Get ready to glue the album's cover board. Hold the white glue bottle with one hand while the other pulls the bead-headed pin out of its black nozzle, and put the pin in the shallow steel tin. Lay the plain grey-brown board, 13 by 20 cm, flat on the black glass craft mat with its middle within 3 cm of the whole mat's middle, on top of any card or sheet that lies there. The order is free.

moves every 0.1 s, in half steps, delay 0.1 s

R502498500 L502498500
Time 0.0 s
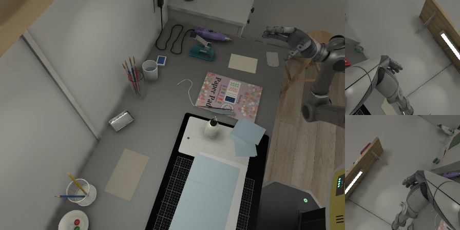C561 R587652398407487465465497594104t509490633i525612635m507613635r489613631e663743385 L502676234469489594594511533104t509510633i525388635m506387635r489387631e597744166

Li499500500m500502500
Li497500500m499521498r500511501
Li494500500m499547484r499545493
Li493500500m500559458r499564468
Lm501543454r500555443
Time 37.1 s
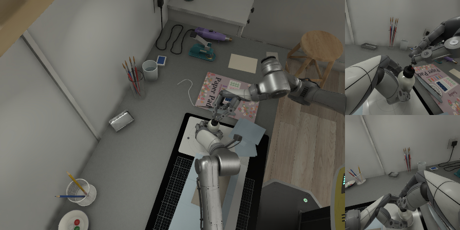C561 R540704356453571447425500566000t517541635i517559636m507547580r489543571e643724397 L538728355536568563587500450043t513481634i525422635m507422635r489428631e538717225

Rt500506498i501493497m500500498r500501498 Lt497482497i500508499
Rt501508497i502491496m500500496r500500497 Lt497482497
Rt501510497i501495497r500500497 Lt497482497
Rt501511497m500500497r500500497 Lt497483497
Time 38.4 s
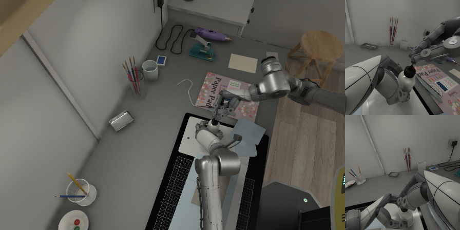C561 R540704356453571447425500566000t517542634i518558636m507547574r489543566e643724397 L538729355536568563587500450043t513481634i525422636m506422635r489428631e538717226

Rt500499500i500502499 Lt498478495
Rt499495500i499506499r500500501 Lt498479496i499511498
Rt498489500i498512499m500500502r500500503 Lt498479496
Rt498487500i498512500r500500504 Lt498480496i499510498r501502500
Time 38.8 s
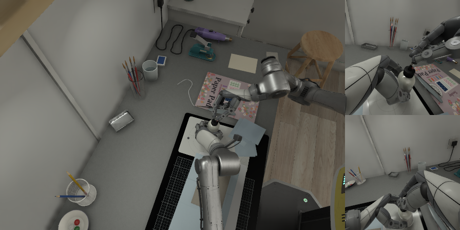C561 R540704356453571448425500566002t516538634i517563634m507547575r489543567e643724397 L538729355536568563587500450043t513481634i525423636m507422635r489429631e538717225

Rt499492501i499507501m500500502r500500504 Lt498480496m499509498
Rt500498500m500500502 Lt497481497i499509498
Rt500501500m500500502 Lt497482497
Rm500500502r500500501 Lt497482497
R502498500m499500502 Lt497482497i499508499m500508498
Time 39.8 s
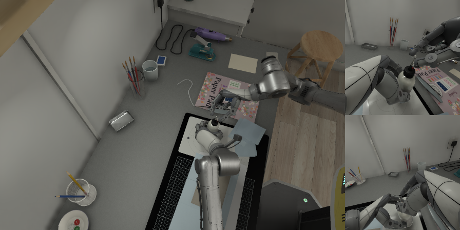C561 R540704357453571448425500566012t515530634i516571635m507547580r489543571e643724397 L538729355536568563587500450043t513482634i525423636m507422636r489429632e538717225

Lt497485498i499506499
Lt498482497i499507499m500508498
Lt498481497i499508499
R504496497 Lt498482497
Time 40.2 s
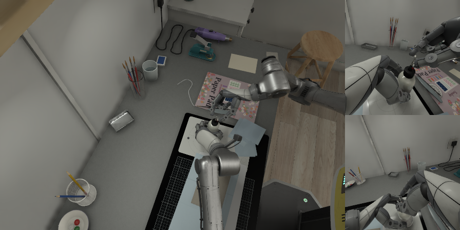C561 R540704357453571448425500566012t515530634i516571635m507547580r489543571e643724397 L538729355536568563587500450043t513482634i525423636m507422636r489429632e538717225

Lt498483497
Lt497484497i499507498
R502498498 Lt497485498m500507498
Lt497486498i499506499
Lt497486498
Lt498483497i499507499
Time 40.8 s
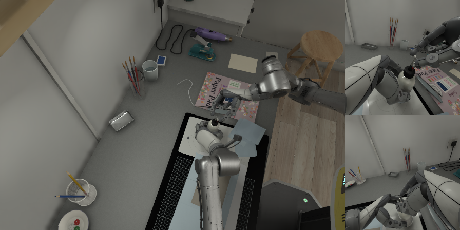C561 R540704357453571448425500566012t515530634i516571635m507547580r489543571e643724397 L538729355536568563587500450043t513482634i525423636m507422636r489429632e538717225

Rt500499500 Lt498484498
Rt500503500i500497500 Lt498485498
Rt500504500i500495500 Lt498486498i499506499
Lt498486498
Rt500503500i500495500 Lt498487498
Rt501503500i501495500 Lt497487498
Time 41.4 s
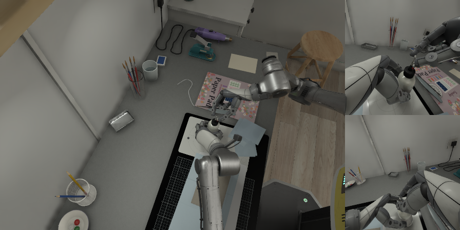C561 R540704357453571448425500566006t516534634i517566635m507547580r489543571e643724397 L538729355536568563587500450043t513482634i525423636m507422636r489429632e538717225

Ri501495500 Lt498487498i500505499
Rt501503500i501495500 Lt498487498
Rt500503500i500495500 Lt498488498
Rt500503500i500495500 Lt498488498
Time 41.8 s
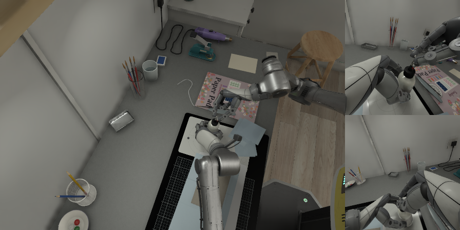C561 R540704357453571448425500566001t516537634i518561636m507547580r489543571e643724397 L538729355536568563587500450043t513482634i525423636m507422636r489429632e538717225

Rt500503501i500495500 Lt498488498i499505499
Rt500503501i500499500 Lt498486498
Rt501504500 Lt498484498i499506499m499507498
Rt500503499i500497499 Lt498483497
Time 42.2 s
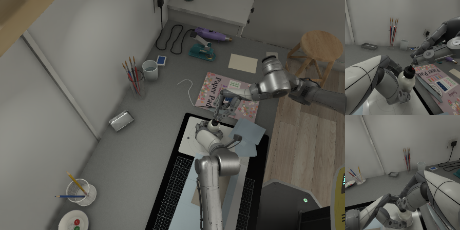C561 R540704357453571448425500566000t517539635i518557636m507547580r489543571e643724397 L538728355536568563587500450044t513482634i525423636m507423635r489429632e538717225

Rt501507498i501493498m500500499r500500499 Lt498483497
Rt501510496i502489496m500500496r500500497 Lt498485498
Rt501510497i502490497 Lt498485498
Rt501508497i502492497m500500497r500500497 Lt498485498
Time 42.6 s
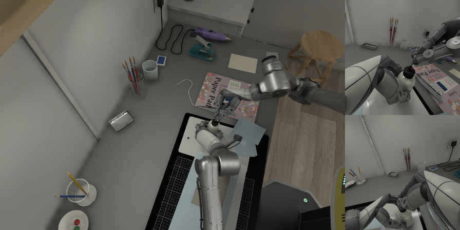C561 R540704357453571448425500566000t517541634i518555635m507547578r489543569e643724397 L538728355536568564587501450043t513482634i525423636m506423635r489429632e538717225

Rt500504499m500500497r500500497 Lt498486498
Rt500502500i500497499m500500497r500500497 Lt498486498
Rm500500497r500501497 Lt498486498i499505499
Rt500502499 Lt498486498
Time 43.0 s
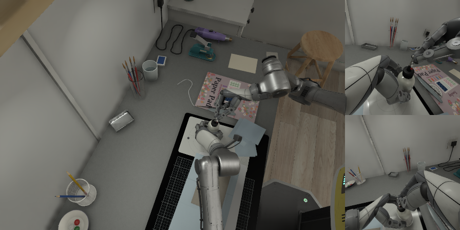C561 R540704357453571448425500566000t517543634i519554635m507547574r489543566e643724397 L538728355536568564587500450043t513482634i525423636m506423635r489429632e538717225

Rt500501499i500499499m501500500r500501500 Lt499476495i499510498m500509497r500501499
Rt499495500i499506501m500500503r500500503 Lt501466491i499516496m500512496r500502499
Rt498490501i498517502m500500506r500499506 Lt501466491
Rt498488501i498516501m500500506r500499506 Lt501466491i498517496m500513496r500504499
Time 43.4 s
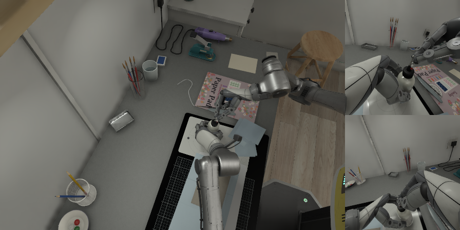C561 R540704357453571448425500566000t517541634i518557635m507547575r489544566e643724397 L538728355536568564587500450042t513481634i525423636m507423635r489429631e538717225

Ri499512499m500499504 Lt501466491
Ri499504499m500500502 Lt501466491
Lt501467491
Lt501468492i499516496
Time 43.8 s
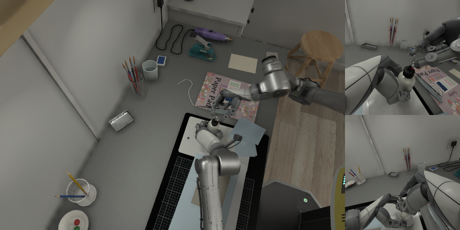C561 R540704357453571447425500566012t515530635i516571636m507547580r489543571e643724397 L538728355536568563587500450042t513481634i525423636m507423635r489429631e538717225

Lt500469492i499515496m499512496
Lt500470492r500503499
Lt500471493
Lt500471493i498514496
Lt500471493
Lt500471493
Lt500470493
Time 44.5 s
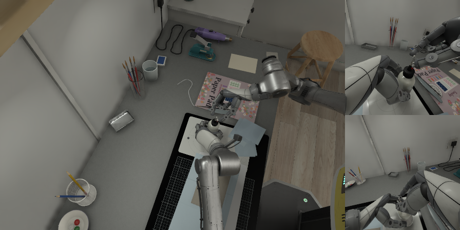C561 R540704357453571447425500566012t515530635i516571636m507547580r489543571e643724397 L538728355536568563587500450042t513481634i525423636m506423635r489429631e538717225

R501498496 Lt500469492i499515496
R501498494 Lt500469492
R499498492 Lt500469492
Lt500469492
Lt500469492
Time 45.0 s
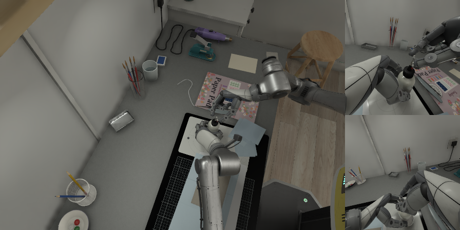C561 R540704356453571447425500566012t515530635i516571636m507547580r489543571e643724397 L538728355536568563587500450042t513481634i525424636m506423635r489429631e538717225

Lt500470492
Lt500470492
Lt500470492
R502498498t500503500i500499500 Lt500469492i498515496
Rt501506500i501495500 Lt500469492
Rt501507500i501494500 Lt500469492
Rt501506500i501494500 Lt500469492
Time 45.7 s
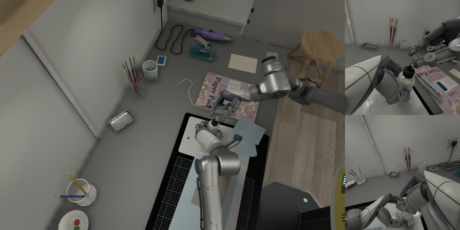C561 R540704356453571447425500566005t516535635i517567636m507547580r489543571e643724397 L538728355536568563587500450042t513481634i525423636m506423635r489429631e538717225

Rt501506500i500494500 Lt500469492
Rt501505500i500494500 Lt500469492
Rt501505500i501494500 Lt500469492
Rt501505500i501494500 Lt500469492
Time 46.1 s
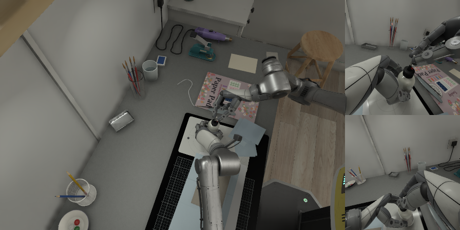C561 R540704356453571448425500566000t517541635i517560636m507547580r489543571e643724397 L538728355536568563587500450042t513481634i525423636m506423635r489429631e538717225

Rt500502499i500497499 Lt500469492
Rt501506497i501493497m500500498r500500498 Lt500469492
Rt500507497i501492496m500500496r500500497 Lt500469492
Rt501509497i501495497r500500497 Lt500469492
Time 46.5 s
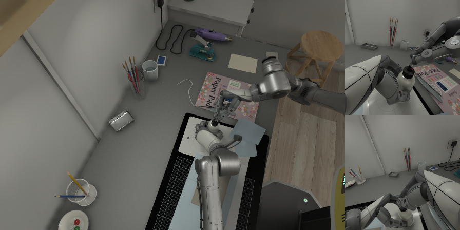C561 R540704356453571448425500566000t517542634i518557636m507547578r489543570e643724397 L538728355536568563587501450042t513481634i525424636m506423635r489429631e538717225

Rt501507498i501497498m500500497r500500497 Lt500469492
Rt500504499i500498499m500500497r500500497 Lt500469492
Rt500503499m500500497 Lt500469492
Rt500503499r500501498 Lt500468492
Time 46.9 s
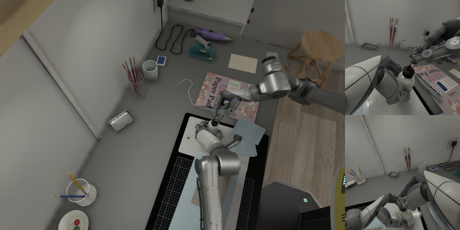C561 R540704356453571448425500566000t517543634i517559636m507547574r489543566e643724397 L538728355536568563587500450042t513481634i525424636m506423635r489429631e538717225

Rt500503499i501496499 Lt500468492
R500496498 Lt500469492
R499494496 Lt500469492
R499494496 Lt500469492m500512496
R501492496 Lt500469492
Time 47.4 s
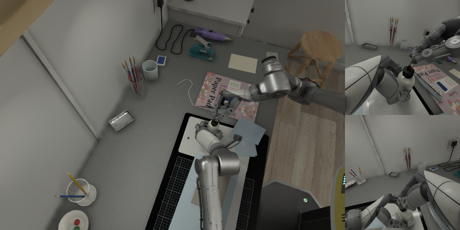C561 R540704356453571448425500566000t517542634i518559636m507547574r489544565e642724397 L538728355536568563587500450042t513481634i525424636m506423635r489429631e538717225

R502492498 Lt500468492
R502492498 Lt500468492
R502492498 Lt500468492
R502492498 Lt500469492
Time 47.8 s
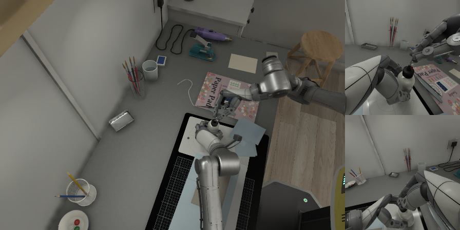C561 R540703356453571448425500566000t517542634i518558636m507547574r489544565e642723397 L538728355536568563587500450042t513481634i525424636m507423635r489429631e538717225

Lt500469492
Rt500505499i500496499 Lt500469492
Rt501506498i501495498m500500499 Lt500469492
Rt501506498i501494498m500501498r500501499 Lt500468492
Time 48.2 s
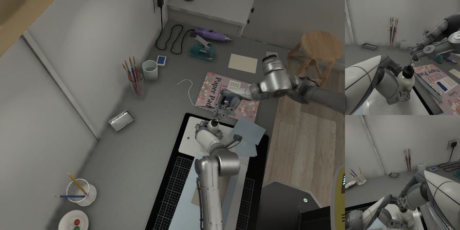C561 R540702356453571448425500566000t517543634i518558635m507547573r489544565e641723398 L538728355536568563587500450042t513481634i525424636m507423635r489429631e538717225

Rt500503499i500498499 Lt500468492
Rt498490503i498514503m500500501 Lt500468492
Rt495472504i498533503m500499504r500499502 Lt500469492
Rt494463502i498540501m500499505r500498505 Lt500469492i498516496
Rt494460498i499539497m500502504r500499506 Lt500468492
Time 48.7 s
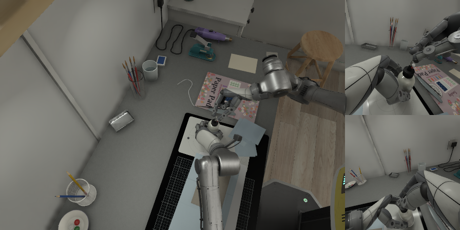C561 R540702356453571447425500566020t514527638i516579639m507547575r489545565e641723398 L538728355536568563587500450042t513481634i525424636m507423635r489429631e538717225

Rt496470495i501525495m500500502r500499505 Lt500468492
Ri501514497m500500504 Lt500468492
Lt500468492
Lt500468492
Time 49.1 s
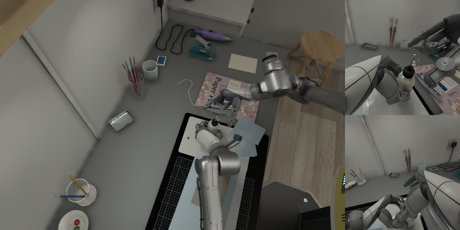C561 R540702356453571448425500566072t509492633i516612634m507547579r489543571e641723397 L538728355536568563587500450042t513481634i525423636m507423635r489429631e538717225

R499496496502498500500t501504500i500493501 Lt500469492
R499492496508492497500t501508501i500489501 Lt500469492
R500488498513486494500t502511501i500489501 Lt500469492
R498482498517482493500t502511500i500491500 Lt500469492
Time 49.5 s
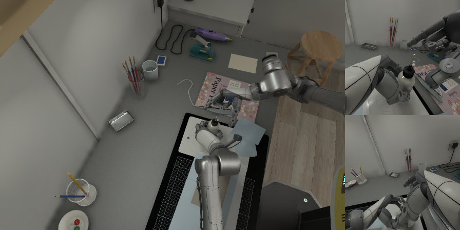C561 R540702356456573448423499563063t510496634i516603635m507547581r489543571e639720400 L538728355536568563587500450042t513481634i525424636m507423635r489429631e538717225

R497480496519478493500t502511499i500491498 Lt500469492
R497480496521476493500t502510495i500489494e469462523 Lt500469492
R499482496521474491500t503510492i500489491 Lt500469492
R497484496523474491500t503510490i500490490 Lt500469492
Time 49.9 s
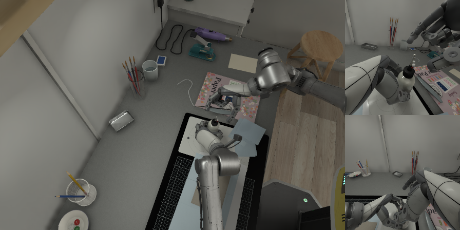C561 R540699356468583454413495550042t512510631i516590632m507547581r489543571e634712405 L538728355536568563587500450042t513481634i525424636m507423635r489429631e538717225

R497486496523474491500t502510492i500491493 Lt499469492
R497490496523474491500t502510496i501491497 Lt499469492
R497492494521474491500t501508499i501490500 Lt499469492
R497494494521476493500t501505500i501490500 Lt499469492
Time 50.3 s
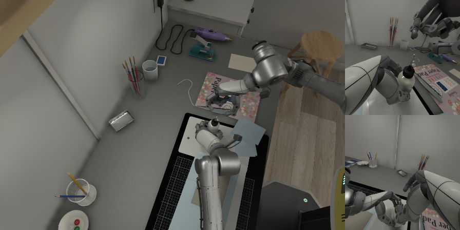C561 R540697356482591463405494531023t515523622i517578623m507547581r489543571e628703409 L538728355536568563587500450042t513481634i525424636m507423635r489429631e538717225

R497496496523476493500i500495500e472472504 Lt499469492
R499498494523476491500t500503500i500496500 Lt499469492
R499498494521476491500t500503500i500498500 Lt499469492
R499500494517480493500t501505500 Lt499469492
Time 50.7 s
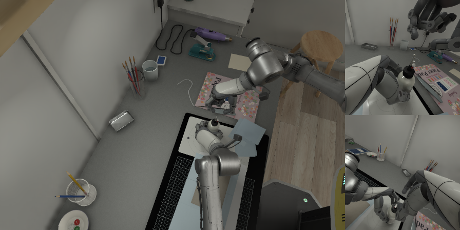C561 R539697356494597477401497513016t516527622i518570624m507547581r489543571e622696411 L538728355536568563587500450042t513481634i525424636m507423635r489429631e538717225

R499502496513484494500t501505500 Lt499469492
R500508498510488497500t500503499i500496499m500500499r500500499 Lt499469492
R501512496508492497500t500501500i500499500 Lt499469492
Rt500501500r500501500 Lt499469492
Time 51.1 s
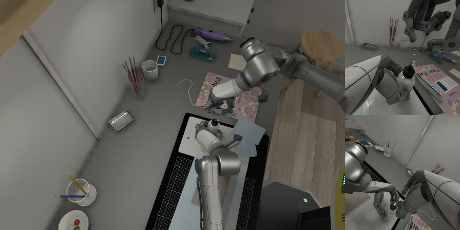C561 R539699356499599485400500502010t517532622i518568623m507547580r489543571e620694411 L538728355536568563587500450042t513481634i525424636m507423635r489429631e538717225

Rm500500501r500500501 Lt499469492
R500498498i500501500 Lt499469492
Lt499469492
Lt499469492
Lt499469492
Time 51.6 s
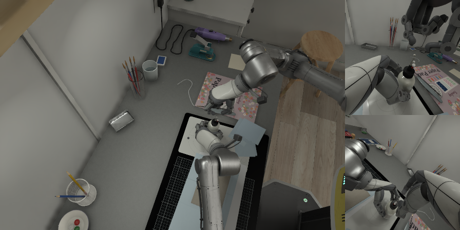C561 R539699356500599486400500501009t517532622i518569624m507547581r489543572e620694411 L538728355536568563587500450042t513481634i525424636m507423635r489429631e538717225

Lt499469492
Lt499469492
R502500498 Lt499469492
R501510496 Lt499469492
R499518496 Lt499469492
R499520496 Lt499469492
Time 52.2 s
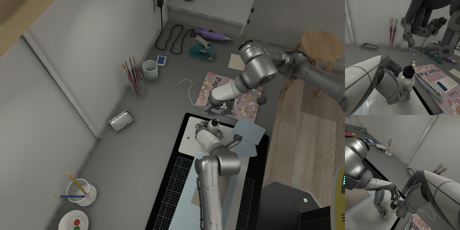C561 R539701355500599486400500501009t517532622i518569624m507547581r489543572e621695411 L538728355536568563587500450042t513481634i525424636m507423635r489429631e538717225

R502518498 Lt499469492
Re503514495 Lt499469492
Lt499469492
Lt499469492
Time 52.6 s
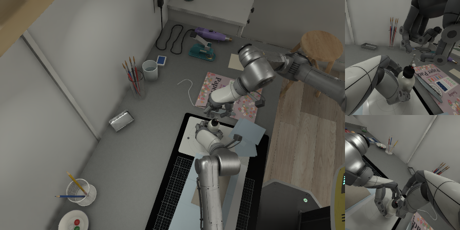C561 R539704356500599486400500501009t517532622i518569624m507547581r489543572e622697410 L538728355536568563587500450042t513481634i525424636m507423635r489429631e538717225

Lt499469492
Lt499469492
Lt499469492
Rt500502500i500498500 Lt499469492
R500500498t501505500i501495500 Lt499469492
Lt499469492
Rt501505500i501495500 Lt499469492
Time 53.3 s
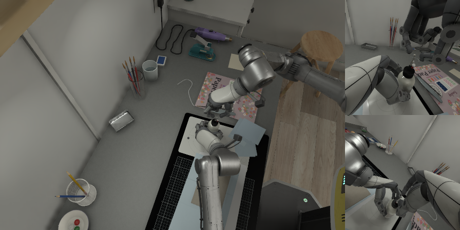C561 R539704356500599486400500501004t517536622i519565624m507547581r489543572e622697410 L538728355536568563587500450042t513481634i525424636m507423635r489429631e538717225

Rt501505500i500495500 Lt499469492
Rt501505500i500495500 Lt499469492
Rt501505500i500495500 Lt499469492i499515496
Rt501505500i501495500 Lt499469492
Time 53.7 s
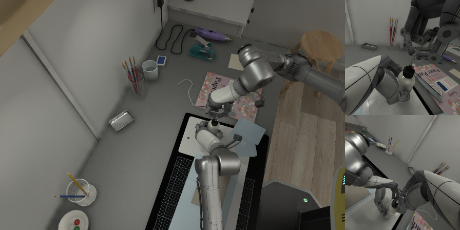C561 R539704356500599486400500501000t518542622i519560624m507547581r489543572e622697410 L538728355536568563587500450042t513481634i525424636m507423635r489429631e538717225

Rt500501500i500499500 Lt499469492
Rt500503499i501497498m500500498r500500499 Lt499469492
Rt500506497i501494496m500500496r500500497 Lt499469492
Rt500506497 Lt499469492
Rt500505498m500500496r500500497 Lt499469492
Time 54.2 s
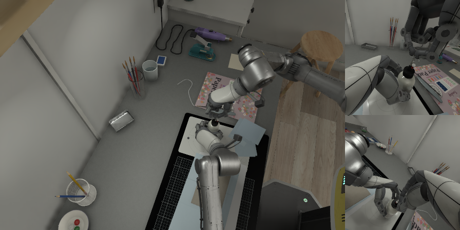C561 R539704356500599486400500501000t519544622i520557623m507547577r489543569e622697410 L538728355536568563587500450042t513481634i525424636m507423635r489429631e538717225

Rt500504499i500497499m500500497r500500497 Lt499469492
Ri500497499m500500497r500500497 Lt499469492
Rt500505498i500496499m500500497r500500497 Lt499469492
Lt499469492
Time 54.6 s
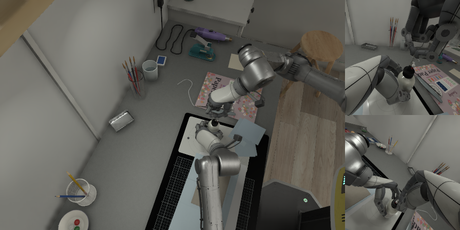C561 R539704356500599486400500501000t519544622i520557623m507547573r490543565e622697410 L538728355536568563587500450042t513481634i525424636m507423635r489429631e538717225

Rm500500497r500501497 Lt499469492
Lt499469492
R502496498t501506498m500500497 Lt499469492
Rm500501498r500501498 Lt499469492
R502494498 Lt499469492
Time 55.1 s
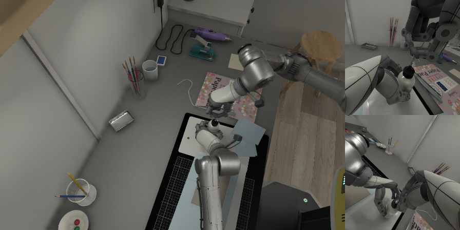C561 R539704356500599486400500501000t519544622i519557623m507547570r489544563e622697410 L538728355536568563587500450042t513481634i525424636m507423635r489429631e538717225

R501492496t500507497i501494497m500501499r500501499 Lt499469492
R501492496r499502499 Lt499469492
R502490498 Lt499469492
R502490498 Lt499469492
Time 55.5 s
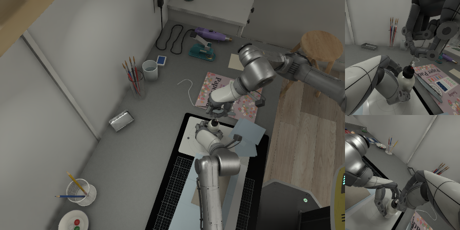C561 R539703355500599486400500501000t519545622i519557624m507549569r489546561e621696410 L538728355536568563587500450042t513481634i525424635m507423635r489429631e538717225

Lt499469492
Lt499469492
Rt500506498i501493497m500500499 Lt499469492
Rt500506498 Lt499469492
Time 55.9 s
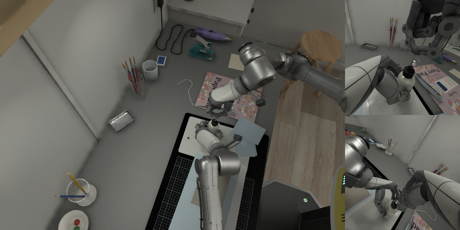C561 R539702355500599486400500501000t519545622i519557624m507549568r488547561e621696410 L538728355536568563587500450042t513481634i525424636m507423635r489429631e538717225

Rt500506498i501494498 Lt499469492
Rt499499504i500501503m499500501 Lt499469492
Rt496482512i497525513m499500502r501499502 Lt499469492
Rt492463513i495544512m500499507r501497506 Lt499469492
Rt491451507i496547508m500499509r501497508 Lt499469492
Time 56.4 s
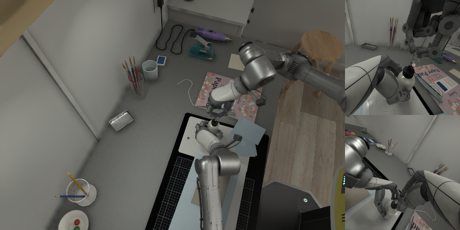C561 R539702355500599486400500501018t515530633i516579636m507548570r489546563e621696410 L538728355536568563587500450042t513481634i525424636m507423635r489429631e538717225

Rt494462500i500529499m500500507r500499506 Lt499469492
Rt497478497i502515497m500500506r500499506 Lt499469492
Rt499491498i501507498 Lt499469492
Lt499469492
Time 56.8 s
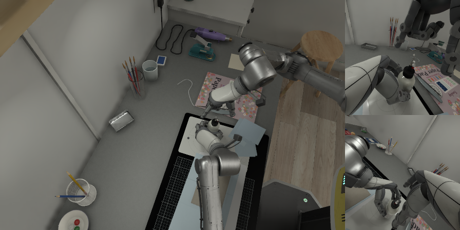C561 R539702355500599486400500501071t509491633i517609635m507548579r490543571e621696410 L538728355536568563587500450042t513481634i525424636m507423635r489429631e538717225

R502498498498502502500t501503500i500499500 Lt499469492
R502496500494506503500t501508501i500494501 Lt499469492
R504496501490510503500t502510500i500492500 Lt499469492
R504496501489512506500t502510500i500494499 Lt499469492
